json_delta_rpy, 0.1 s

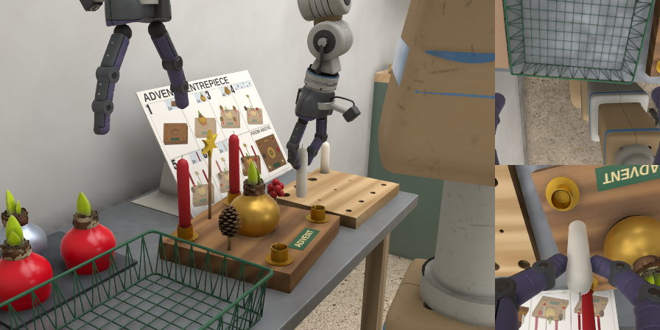R 336 -248 160, 21 -5 -98, 25 97 0, 16, tips 0 -16 146, 0 17 146. L 372 172 337, 0 0 -100, 0 -100 0, 126, tips 0 75 146, 0 -74 147. Base. Camera -11 650 464, 44 -84 -31, -89 -46 0

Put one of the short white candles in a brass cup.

{"right": {"position": {"x": -5.0, "y": 23.8, "z": 0.4}, "rotation": {"roll": 0.0, "pitch": 0.1, "yaw": 2.2}, "grip": 0.01}, "left": {"position": {"x": 0.1, "y": 0.5, "z": -0.1}}}
